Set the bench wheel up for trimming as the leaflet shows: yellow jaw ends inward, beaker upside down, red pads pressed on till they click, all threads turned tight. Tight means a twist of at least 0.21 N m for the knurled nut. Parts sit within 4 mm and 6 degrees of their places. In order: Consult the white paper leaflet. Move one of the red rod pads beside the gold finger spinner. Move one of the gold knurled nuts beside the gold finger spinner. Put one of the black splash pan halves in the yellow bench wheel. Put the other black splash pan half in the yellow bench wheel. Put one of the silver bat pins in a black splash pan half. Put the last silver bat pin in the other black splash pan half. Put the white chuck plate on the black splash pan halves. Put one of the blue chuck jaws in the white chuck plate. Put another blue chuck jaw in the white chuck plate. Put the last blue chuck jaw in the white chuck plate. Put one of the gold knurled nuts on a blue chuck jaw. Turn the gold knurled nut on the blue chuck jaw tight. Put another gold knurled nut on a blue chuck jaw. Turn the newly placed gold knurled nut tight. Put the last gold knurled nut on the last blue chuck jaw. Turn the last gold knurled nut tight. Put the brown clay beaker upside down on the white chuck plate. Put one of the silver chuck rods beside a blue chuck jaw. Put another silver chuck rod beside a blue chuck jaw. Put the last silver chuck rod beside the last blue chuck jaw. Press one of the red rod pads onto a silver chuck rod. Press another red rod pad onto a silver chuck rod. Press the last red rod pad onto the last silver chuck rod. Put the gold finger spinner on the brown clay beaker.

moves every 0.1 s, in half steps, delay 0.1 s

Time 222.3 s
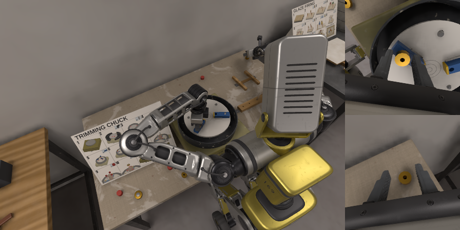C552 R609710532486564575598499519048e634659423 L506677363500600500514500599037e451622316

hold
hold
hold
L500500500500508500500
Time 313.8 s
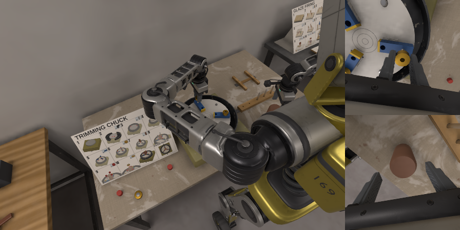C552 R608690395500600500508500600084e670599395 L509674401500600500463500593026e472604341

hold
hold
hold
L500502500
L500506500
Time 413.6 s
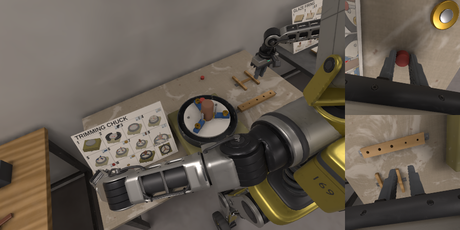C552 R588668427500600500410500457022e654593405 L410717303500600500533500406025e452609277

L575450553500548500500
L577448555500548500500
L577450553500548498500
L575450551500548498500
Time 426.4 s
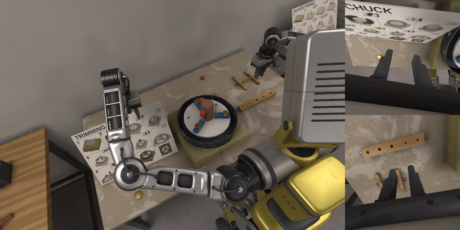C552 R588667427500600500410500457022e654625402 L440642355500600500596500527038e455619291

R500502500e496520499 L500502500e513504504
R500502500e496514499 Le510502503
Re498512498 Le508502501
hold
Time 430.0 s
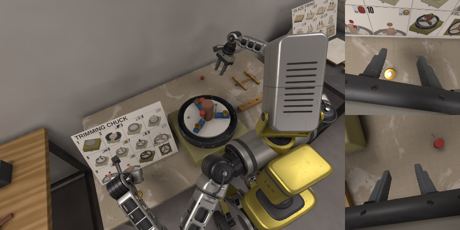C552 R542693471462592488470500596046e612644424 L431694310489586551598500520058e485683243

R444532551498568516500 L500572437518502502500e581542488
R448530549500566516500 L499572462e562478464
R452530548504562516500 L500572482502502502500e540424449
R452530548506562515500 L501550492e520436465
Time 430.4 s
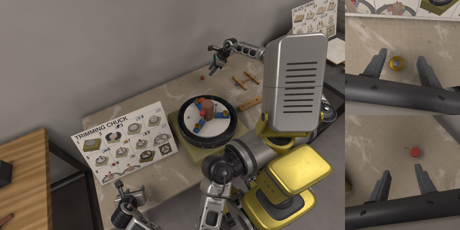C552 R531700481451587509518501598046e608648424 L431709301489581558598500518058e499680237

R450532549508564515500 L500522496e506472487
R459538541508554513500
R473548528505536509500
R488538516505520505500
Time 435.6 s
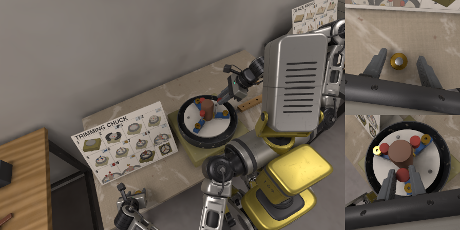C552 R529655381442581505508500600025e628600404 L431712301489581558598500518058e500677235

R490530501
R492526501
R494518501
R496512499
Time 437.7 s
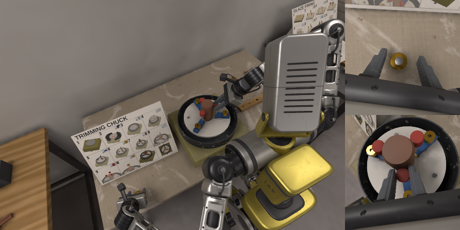C552 R527664381440580505508500600025e624600404 L431712301489581558598500518058e500677235

R502510502
R502502502500500496513
R502500502
hold
hold
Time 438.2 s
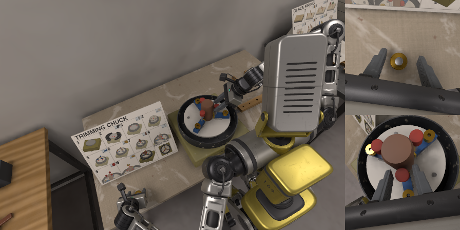C552 R527664381441581505508500600037e624601405 L431712301489581558598500518058e500677235

R500496500 L500504500
R500472502 L498520496500498500500
R505450505500500498500 L495534495
R524456517499500492500 L495530495e500500500
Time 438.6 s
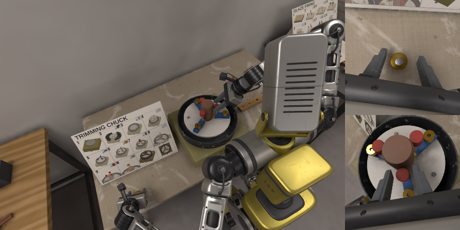C552 R527660381441581505508500600037e626601404 L430714300489581558598500519058e500678235

R544478533500500486500 L498518498500500500460e500496498
R565500550499500480500 L500508500500500500460e500496498
R578514559497500476500 L500504500500500500460
R585520564497500474500 L500502500500500500490
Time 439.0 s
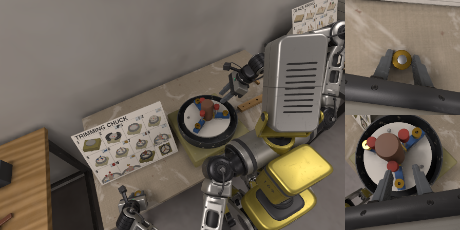C552 R538657389451587504508500600037e636606407 L430718300489581558598500519036e500677235

R585520566499500474500e553530503 L500502500500500500490
R585520566499500474500e548526500 L500502500500500500490
R585520566499500474500e544526498 L500498500
R585520566499500474500e538526499 L503478508e495472493
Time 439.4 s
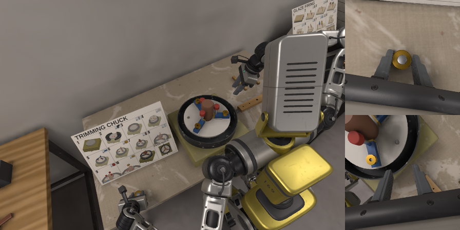C552 R556661403467594502508500600037e647613407 L430718300489581558598500519035e500677235

R587518566499500472500e534524498 L509454521e491456489
R587518566499502472500e530522496 L520442550500502500500e483464494
R587518566499502474500e526520497 L532442575e474478499
R587518566501500474500e524518497 L537444586e464482504
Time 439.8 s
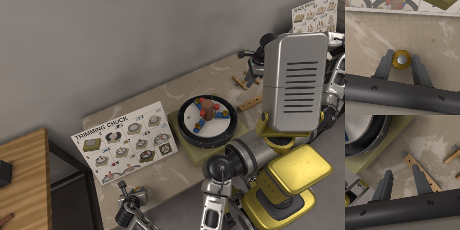C552 R574665417486599500508501600037e654618406 L433708307489581558598500518035e497669234

R580516562501500474500e518516498 L537444588500502500500e457482509
R551510540e508508499 L537446588e447482515
R518504516499500494500e502502500 L537446588502502500500e440480522
R502500504502500498500 L537446586502502500500e433482531
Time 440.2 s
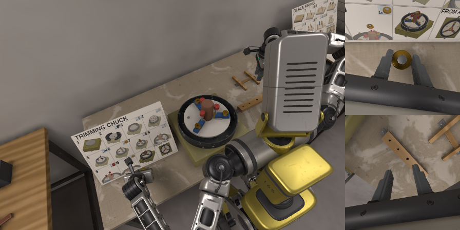C552 R588667427499600499508501600037e657620406 L441697326490581557598500517035e486665237

L539446586
L541444586
L543446583500502500500
L548446577
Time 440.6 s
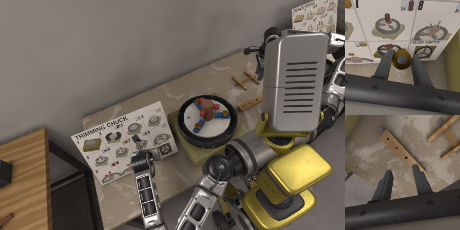C552 R588667427500600500508500600037e657620406 L449685344490581558599500517035e469659247

L555448570502502500500
L564448562502502500500
L573448555
L580448546
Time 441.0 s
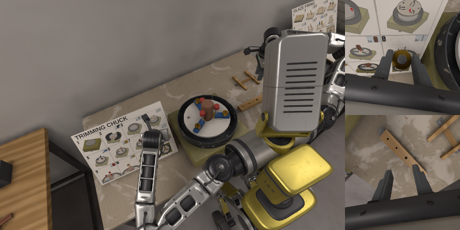C552 R588667427500600500508500600037e657620406 L462674359491581558599500515035e455653262

L586450542500502500500
L588450539
L590450539e464446613
L591450537502502498500
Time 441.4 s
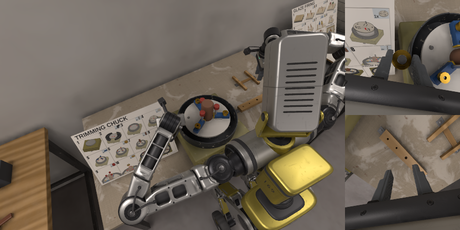C552 R588667427500600500508500600037e657620406 L480663368491581558599500514035e446645285

L591448537
L589450537
L591450537500502500500
L589452537
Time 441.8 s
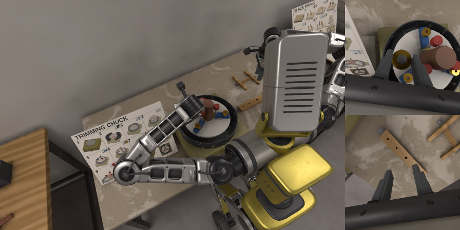C552 R588667427500600500508500600037e657620406 L500652375492581558599500513035e447629310

L585458536500502500500e546430591
L568478528
L549500518
L526528511
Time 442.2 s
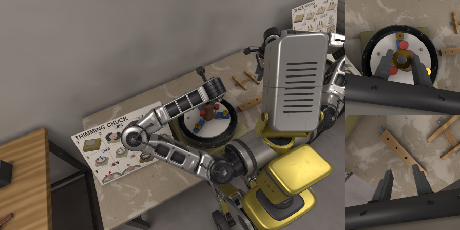C552 R588667427500600500508500600037e656620406 L516646382492581558599500513035e455618326

L509544505
L500532500500502500500
L500512498
hold
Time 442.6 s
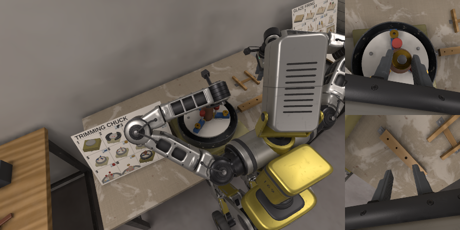C552 R588667427500600500508500600037e656620406 L518652383493581558599500512035e455620327

hold
L500508500
L500516502
L498518502
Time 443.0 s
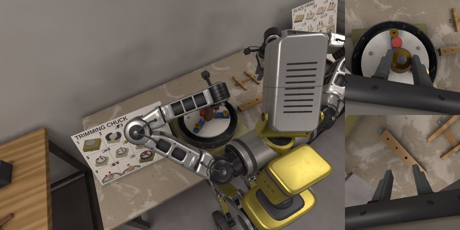C552 R588667427500600500508500600037e657620406 L518654383493581558599500512035e454621328

L498512500
L500506500
L500502500
hold
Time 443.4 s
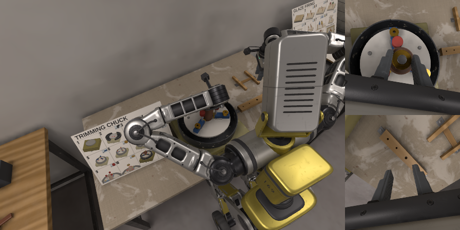C552 R588667427500600500508500600037e657620406 L518656383493581558599500512035e454622328

hold
L500500500500500500515
hold
hold
hold
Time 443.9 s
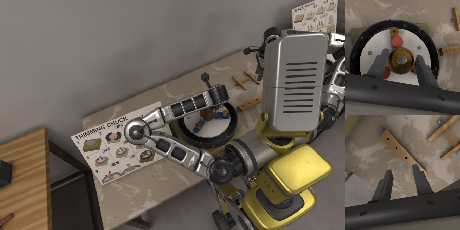C552 R588667427500600500508500600037e657620406 L518656383493581558599500512050e454622328

L500486500
L500458500
L498440502
L493440507
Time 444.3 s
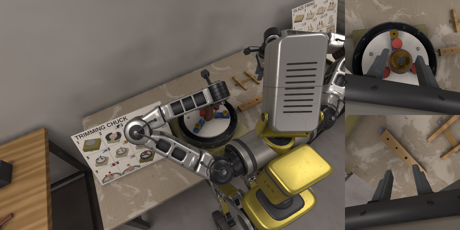C552 R588667427500600500508500600037e657620406 L518648383493581558599500512050e455619327

L476452515492490497500
L457466526477474495500
L438480536467462492500e517484520
L427490543462456489500e518480516
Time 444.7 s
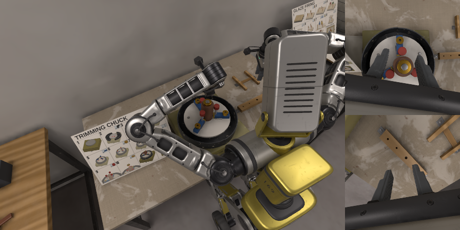C552 R588667427500600500508500600037e657620406 L509640388488589544596499528050e458616329

L421496546462452485500e524470511
L421496548462452483500e532464512
L423492548465452478500e535470522
L426492550467452476500e539476535
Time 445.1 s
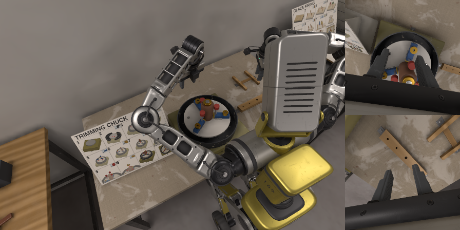C552 R588667427500600500508500600037e657620406 L493639398491599513581500559050e464610333

L429492547471456475500e542482543
L439492544477462477500e541494551
L447492541483464478500
L465496529488476485500
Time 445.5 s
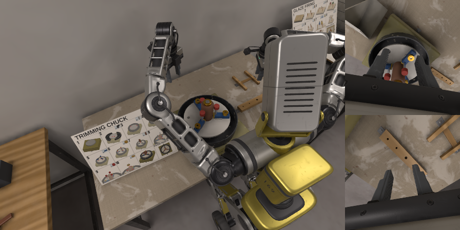C552 R588667427500600500508500600037e657620406 L479637408508599494560500580050e472609344

L485500512495490495500
R500500498
hold
L500500502500500500500
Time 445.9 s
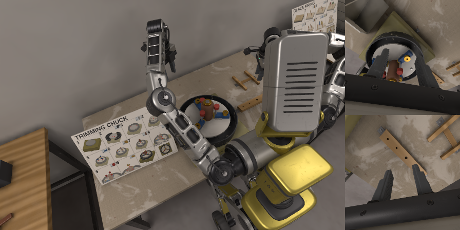C552 R588667427500600500508500600037e657620406 L478637409511599492556500583050e474610347

hold
L500500500
hold
hold
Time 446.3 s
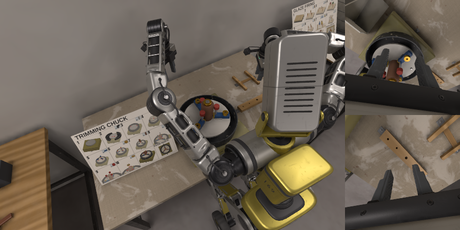C552 R588667427500600500508500600037e657620406 L478637409511599492556500583050e474610347

hold
hold
hold
hold
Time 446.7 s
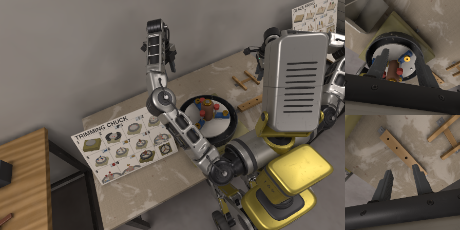C552 R588667427500600500508500600037e657620406 L478637409511599492556500583050e474610347

hold
hold
hold
hold
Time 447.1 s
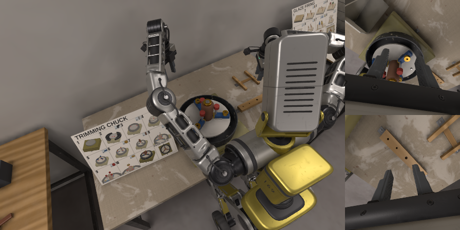C552 R588667427500600500508500600037e657620406 L478637409511599492556500583050e474610347

done
